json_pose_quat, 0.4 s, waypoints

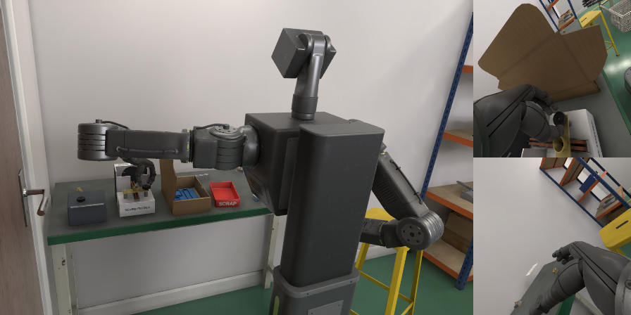R 288 -261 90, 96 28 5, 28 -96 4, 81, tips 13 -10 103, 18 89 104, 3 90 105, -11 90 102, -24 88 86. L 479 337 112, -1 2 -100, -48 87 2, 26, tips 13 -20 104, 20 -59 105, 4 -59 105, -8 -35 47, -18 -34 43. Base. Camera -693 540 653, 85 -41 -34, -40 -91 8
{"right": {"position": [0.288, -0.261, 0.090], "rotation": [0.087, -0.678, -0.111, -0.721], "gripper": 0.081, "thumb": [0.013, -0.010, 0.103], "index": [0.018, 0.089, 0.104], "middle": [0.003, 0.090, 0.105], "ring": [-0.011, 0.090, 0.102], "little": [-0.024, 0.088, 0.086]}, "left": {"position": [0.479, 0.337, 0.112], "rotation": [0.002, 0.250, -0.968, -0.008], "gripper": 0.026, "thumb": [0.013, -0.020, 0.104], "index": [0.020, -0.059, 0.105], "middle": [0.004, -0.059, 0.105], "ring": [-0.008, -0.035, 0.047], "little": [-0.018, -0.034, 0.043]}, "base": [0.000, 0.000, 0.000]}

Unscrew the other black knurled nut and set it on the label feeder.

{"right": {"position": [0.289, -0.261, 0.090], "rotation": [0.087, -0.678, -0.111, -0.722]}, "left": {"position": [0.480, 0.335, 0.111], "rotation": [-0.001, -0.158, -0.988, -0.001], "gripper": 0.027, "thumb": [0.013, -0.019, 0.104], "index": [0.020, -0.058, 0.105], "middle": [0.005, -0.059, 0.105], "ring": [-0.008, -0.034, 0.052], "little": [-0.017, -0.033, 0.048]}}
